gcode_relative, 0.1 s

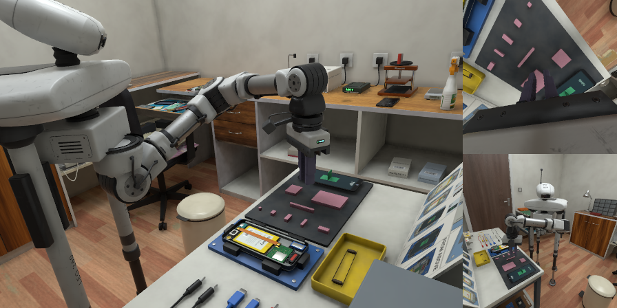R 702 -55 71, 0 0 -100, -35 94 0, 16. Base. Camera 601 -732 419, -9 92 -38, 99 7 -9

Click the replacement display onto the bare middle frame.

G91 G1 X13.8 Y17.7 Z0.2 A-0.1 B0.1 C6.7 S16.0
